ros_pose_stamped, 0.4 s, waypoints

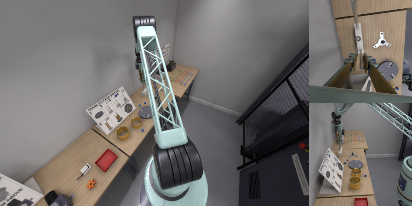R 733 -688 229, -1 1 -100, -97 25 1, 24. Camera 25 141 908, 39 -60 -70, -84 -54 0
pose: {position: {x: 0.7331, y: -0.6884, z: 0.2288}, orientation: {x: 0.613, y: -0.790, z: -0.006, w: 0.003}}
gripper: {position: 0.0242}

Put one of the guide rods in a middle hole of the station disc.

pose: {position: {x: 0.7320, y: -0.6885, z: 0.1867}, orientation: {x: 0.613, y: -0.790, z: -0.001, w: 0.001}}
